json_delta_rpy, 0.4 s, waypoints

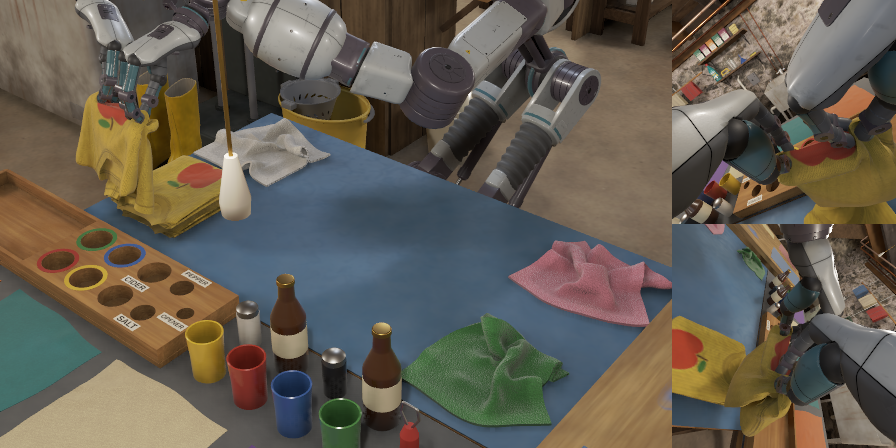R 1019 -28 1039, 32 9 -94, 9 99 12, 0, tips 24 51 151, 30 71 155, 6 68 154. L 1015 82 1042, 34 7 -94, -91 -24 -35, 1, tips 19 -47 152, 31 -68 154, 6 -70 154. Base. Camera 1669 1528 1805, -50 -67 -55, -79 62 -3

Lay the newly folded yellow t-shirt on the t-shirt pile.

{"right": {"position": {"x": -33.4, "y": 33.8, "z": -58.7}, "rotation": {"roll": -2.5, "pitch": 7.9, "yaw": 2.3}, "thumb": {"thumb_x": 0.6, "thumb_y": 21.2, "thumb_z": -9.0}, "index": {"index_x": -0.6, "index_y": -18.4, "index_z": -7.4}, "middle": {"middle_x": 0.3, "middle_y": -6.6, "middle_z": -3.1}}, "left": {"position": {"x": -37.3, "y": 35.1, "z": -57.5}, "rotation": {"roll": -2.1, "pitch": 8.9, "yaw": 2.5}, "grip": 0.00, "thumb": {"thumb_x": 5.8, "thumb_y": -22.5, "thumb_z": -8.6}, "index": {"index_x": -1.6, "index_y": 15.8, "index_z": -6.9}, "middle": {"middle_x": -0.1, "middle_y": 7.1, "middle_z": -3.6}}}
